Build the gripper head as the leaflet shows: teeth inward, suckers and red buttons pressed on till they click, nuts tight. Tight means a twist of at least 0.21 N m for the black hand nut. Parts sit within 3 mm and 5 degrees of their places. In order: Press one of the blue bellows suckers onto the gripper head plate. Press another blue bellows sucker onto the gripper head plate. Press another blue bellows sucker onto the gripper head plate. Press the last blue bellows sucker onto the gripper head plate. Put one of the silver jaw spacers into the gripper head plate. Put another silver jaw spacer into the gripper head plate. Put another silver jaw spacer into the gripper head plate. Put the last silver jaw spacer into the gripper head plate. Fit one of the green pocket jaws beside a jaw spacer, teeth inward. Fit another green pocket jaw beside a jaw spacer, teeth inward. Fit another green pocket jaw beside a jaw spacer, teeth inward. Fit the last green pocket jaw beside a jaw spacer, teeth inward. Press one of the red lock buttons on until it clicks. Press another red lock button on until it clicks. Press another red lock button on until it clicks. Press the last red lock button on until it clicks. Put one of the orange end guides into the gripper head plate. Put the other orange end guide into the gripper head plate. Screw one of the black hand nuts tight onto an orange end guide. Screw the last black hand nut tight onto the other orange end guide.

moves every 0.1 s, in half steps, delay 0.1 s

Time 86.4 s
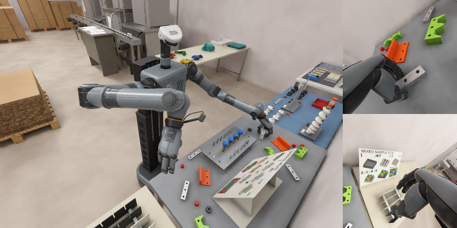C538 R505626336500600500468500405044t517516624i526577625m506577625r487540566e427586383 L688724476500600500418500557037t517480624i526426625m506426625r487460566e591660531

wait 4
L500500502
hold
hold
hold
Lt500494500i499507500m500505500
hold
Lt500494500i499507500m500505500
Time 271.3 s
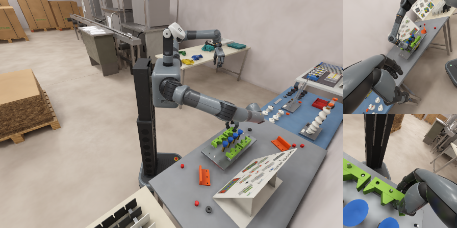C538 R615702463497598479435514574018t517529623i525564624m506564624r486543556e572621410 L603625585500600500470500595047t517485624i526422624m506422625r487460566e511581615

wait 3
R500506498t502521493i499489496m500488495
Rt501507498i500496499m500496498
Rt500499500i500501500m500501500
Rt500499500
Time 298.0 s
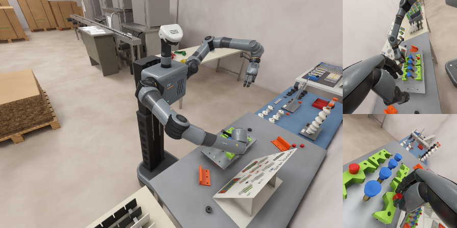C538 R607696413498600502577500564013t517533623i525563625m506562624r486543556e510620378 L634625498500600500532500595047t517485624i526422624m506422625r487460566e578581576

R498514500
hold
R500514498
hold
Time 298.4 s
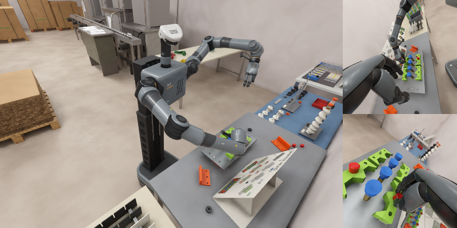C538 R607696413498600502577500564013t518533623i525563624m506562623r486543556e511621378 L633625499500600500532500595047t517485624i526422624m506422625r487460566e578581576

Rt501518494m500493498
R498510498
R500502500
R500496500
R500494500
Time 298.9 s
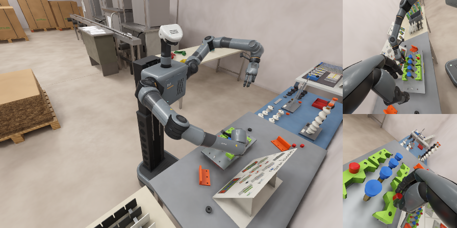C538 R607696413498600502577500564013t517533623i525563625m506562624r486543556e510620378 L634626498500600500532500595047t517485624i526422624m506422625r487460566e578581576

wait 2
Rt501514496i499493498m500494498
Rt500505499i500497499m500498499
Rt500499500i500501500m500501500
Rt500499500i500501500
Rt500499500i500502500m500502500
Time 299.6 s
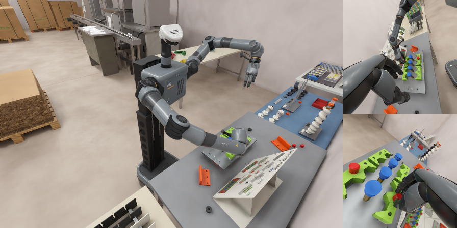C538 R607696413498600502577500564016t517531624i525564625m506563624r486543556e510620378 L634625498500600500532500595047t517485624i526422624m506422625r487460566e578581576

Rt500498500i500502500m500502500
Rt500494500i501505500m500506500r500499502
Rt500493499m500506500r500499505
Rm500504500r500499505
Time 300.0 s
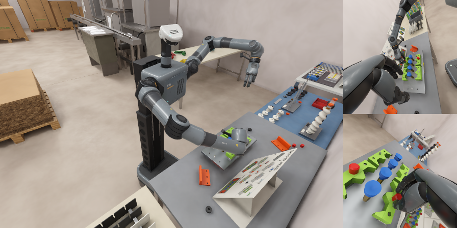C538 R607695413498600502577500564026t517526624i525569625m506569624r487542558e510620378 L634625498500600500532500595047t517485624i526422624m506422625r487460566e578581576

Rt500498500r500499505
R498496498r500499505
R496476498r500499505
R490450494
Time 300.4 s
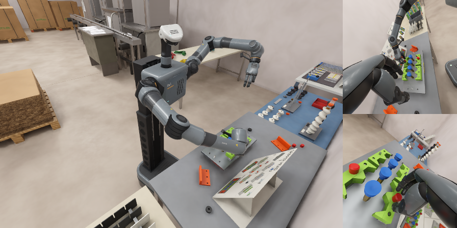C538 R607695413498600502577501564030t517524624i526570625m506570624r487541564e510618378 L634625498500600500532500595047t517485624i526422624m506422625r487460566e578581576

R472432483500498500500
R455422471500496500500
R439424461500494500500
R431428454500494500500
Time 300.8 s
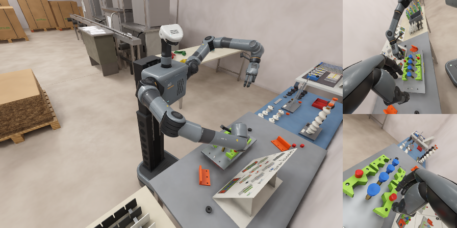C538 R600680408499600501576500565030t517524624i526570625m506570624r487541566e500609372 L634626498500600500532500595047t517485624i526422624m506422625r487460566e578581576

R427432450500494500500
R425434450500492502500
R423438450500492502500
R421440448500492500500
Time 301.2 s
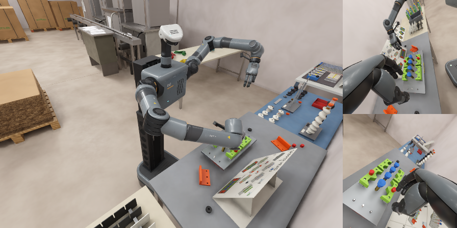C538 R585665398499600501573500569030t517524624i526570625m506570624r487541566e483602367 L634625498500600500532500595047t517485624i526422624m506422625r487460566e578581576

R419442446500492502500
R419444446500492502500
R419444446500492500500
R419446446500492500500
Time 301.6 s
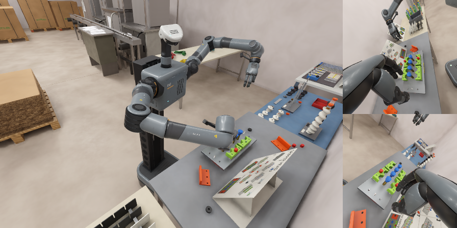C538 R568653386499600500569500573030t517524624i526570625m506570624r487541566e465597366 L634625498500600500532500595047t517485624i526422624m506422625r487460566e578581576

R417448446500492502500
R417450446500492502500
R417450444500492502500
R417450444500492500500
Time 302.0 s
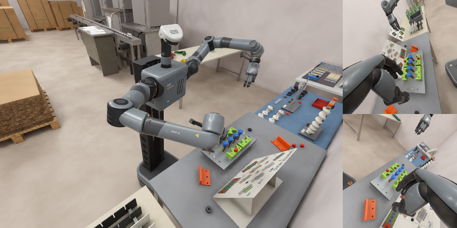C538 R548640373500600499564501577030t517524624i526570625m506570624r487541566e451593370 L634625498500600500532500595047t517485624i526422624m506422625r487460566e578581576

R417452442500492500500
R415454442500492502500
R415456444502492502500
R417458444500492500500
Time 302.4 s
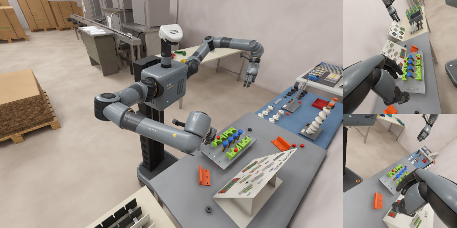C538 R533631363500600499560500580030t517524624i526570625m506570624r487541566e440590374 L634625498500600500532500595047t517485624i526422624m506422625r487460566e578581576

R427466450500492500500
R439476459500494502500
R453490467500496502500
R467498475
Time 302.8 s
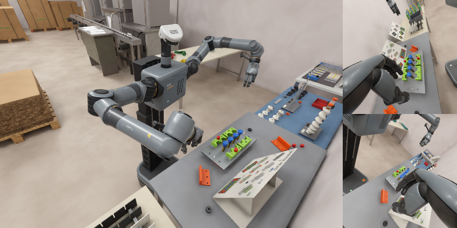C538 R517625352501600499556500583030t517524624i526570625m506570624r487541566e436589377 L634625498500600500532500595047t517485624i526422624m506422625r487460566e578581576

R482500486500498500500
hold
hold
hold
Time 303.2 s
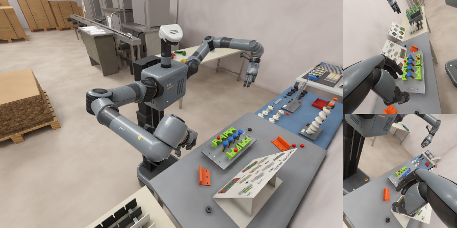C538 R515625350501600500556500583030t517524624i526570625m506570624r487541566e435589377 L634625498500600500532500595047t517485624i526422624m506422625r487460566e578581576

R500500500 B500500499
B500500495
B500500488
B500500480
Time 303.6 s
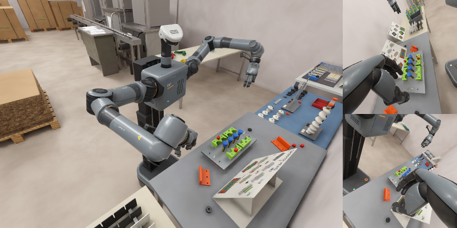C538 R514625350501600499556500583030t517524624i526570625m506570624r487541566e434589378 L634625497500600500533500594047t517485624i526422624m506422625r487460566e579581575

B500500474
R496502498 B500500468
L498500498 B500500463
R498500500 B500500457
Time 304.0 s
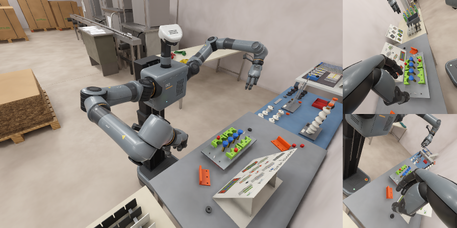C538 R500625348500600499564500577030t517524624i526570625m506570624r487541566e423589383 L633625483500600500542500591047t517485624i526422624m506422625r487460566e586581566

L500500498 B500500452
B500500447
R498500500 B500500442
B500500438
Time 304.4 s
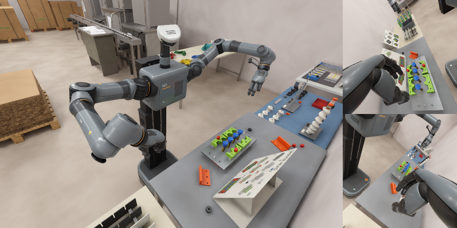C538 R477625348500600499575500566030t517524624i526570625m506570624r487541566e407589395 L630626460500600500555500583047t517485624i526422624m506422625r487460566e596581550

L498498500 B500500433
B500500429
B500500426
B500500423
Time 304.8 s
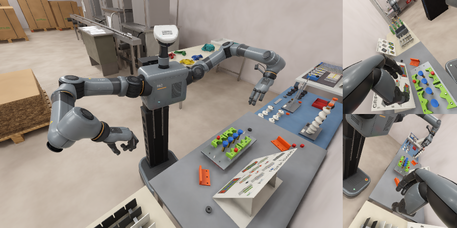C538 R451625352500600499586500552030t517524624i526570625m506570624r487541566e388589413 L621625435500600500569500572047t517485624i526422624m506422625r487460566e605581526

R498500502 L498500500 B500500420
B500500417
B500500415
B500500413
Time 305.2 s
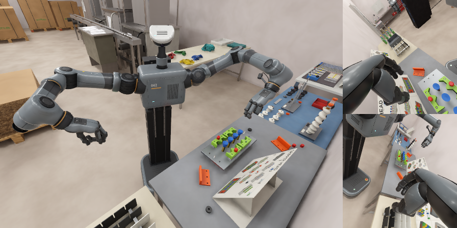C538 R418625365500600499595500530030t517524624i526570625m506570624r487541566e371589440 L603626405500600500584500554047t517485624i526422624m506422625r487460566e609581497

L500500500 B500500413
B500500412
B500500413
B500500413
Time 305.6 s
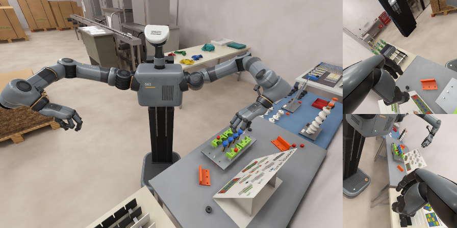C538 R387625386500600499600500504030t517524624i526570625m506570624r487541566e361589471 L576626378500600500595500530047t517485624i526422624m506422625r487460566e606581465

B500500414
B500500415
B500500417
B500500420
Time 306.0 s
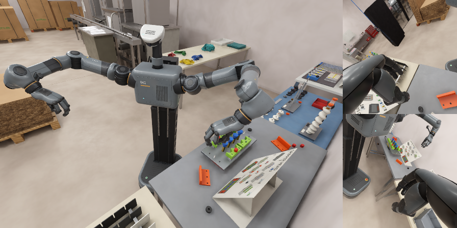C538 R360625419500600499597500476030t517524624i526570625m506570624r487541566e359589503 L540626357500600500600500502047t517485624i526422624m506422625r487460566e595581436

B500500423
B500500426
B500500430
B500500434
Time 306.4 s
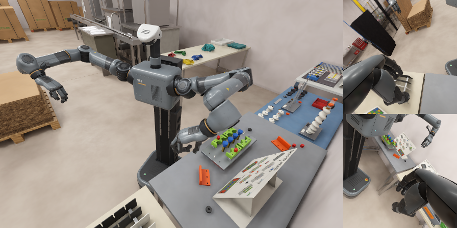C538 R348625445500600499591500458030t517524624i526570625m506570624r487541566e364589531 L512626349500600500598500483047t517485624i526422624m506422625r487460566e579581414

B500500438
L502500500 B500500443
R500498498 B500500448
B500500454
